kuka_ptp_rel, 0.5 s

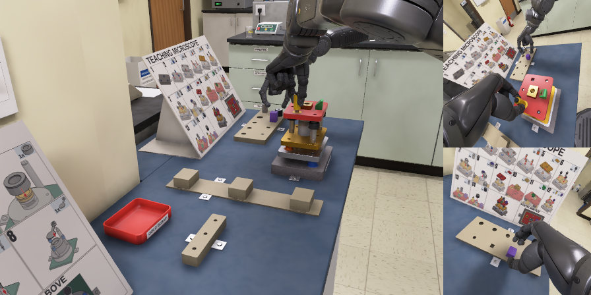R joints 102 58 -107 96 80 -41 50, 571 -255 74, -1 30 -95, 100 1 -1, 37, tips 15 19 124, 23 71 125, 6 71 125, -10 40 66, -21 39 59. L joints 126 38 -114 110 107 -42 26, 444 40 183, -14 -12 -98, -70 71 2, 4, tips 16 -33 124, 16 -58 126, 6 -45 63, -10 -43 56, -22 -42 51. Torso joints 261. Base. Camera 264 906 439, 36 -84 -40, -92 -38 -2

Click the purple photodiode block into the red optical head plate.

R: PTP_REL {A1 -0.65, A2 -0.28, A3 -0.04, A4 -0.18, A5 -0.89, A6 0.58, A7 1.00}
R: GRIP(36.0)
R: SET_thumb({thumb_x 0.0, thumb_y 0.9, thumb_z 0.3})
R: SET_index({index_x 0.0, index_y 1.7, index_z 0.3})
R: SET_middle({middle_x 0.0, middle_y 0.7, middle_z -0.2})
R: SET_ring({ring_x 1.1, ring_y 0.0, ring_z -0.6})
R: SET_little({little_x -0.4, little_y -1.2, little_z -0.6})
L: GRIP(0.0)
